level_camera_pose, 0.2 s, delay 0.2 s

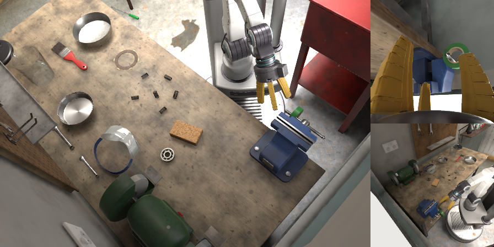R 170 1051 573, 20 78 -60, 90 10 43, 81. Camera 1129, -13 89 44, 99 14 0
R542763393520578440590510543081

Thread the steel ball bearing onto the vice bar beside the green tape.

R521761386504576436579537549074
